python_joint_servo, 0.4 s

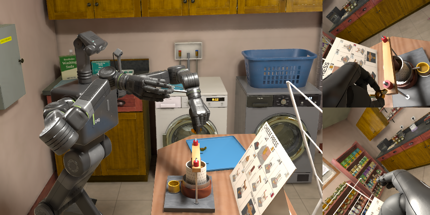R joints 98 50 -59 131 -145 93 -30, 476 -161 524, 80 57 -16, 58 -81 4, 96, tips 15 -12 123, 21 106 124, 4 106 125, -13 107 122, -28 104 102. L joints 98 45 -86 103 89 -61 14, 493 107 250, 0 0 -100, -69 73 0, 6, tips 15 -33 124, 16 -62 125, 7 -45 62, -10 -43 56, -22 -42 51. Torso joints 349. Base. Camera 1035 -1310 874, -42 85 -32, 90 44 -3
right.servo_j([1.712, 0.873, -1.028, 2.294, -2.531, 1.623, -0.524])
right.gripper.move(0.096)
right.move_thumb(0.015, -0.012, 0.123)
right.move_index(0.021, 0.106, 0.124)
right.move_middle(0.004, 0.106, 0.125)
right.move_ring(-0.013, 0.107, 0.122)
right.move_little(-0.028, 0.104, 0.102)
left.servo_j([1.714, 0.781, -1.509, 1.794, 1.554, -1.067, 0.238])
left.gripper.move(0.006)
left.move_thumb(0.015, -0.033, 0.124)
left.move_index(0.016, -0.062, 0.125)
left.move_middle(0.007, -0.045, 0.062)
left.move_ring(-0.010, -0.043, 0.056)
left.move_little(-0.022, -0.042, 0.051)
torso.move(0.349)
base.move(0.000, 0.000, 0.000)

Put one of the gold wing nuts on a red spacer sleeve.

right.servo_j([1.713, 0.873, -1.028, 2.296, -2.529, 1.624, -0.524])
left.servo_j([1.716, 0.682, -1.513, 1.750, 1.499, -1.070, 0.332])
left.gripper.move(0.000)
left.move_thumb(0.016, -0.045, 0.120)
left.move_index(0.017, -0.050, 0.121)
left.move_little(-0.021, -0.041, 0.051)
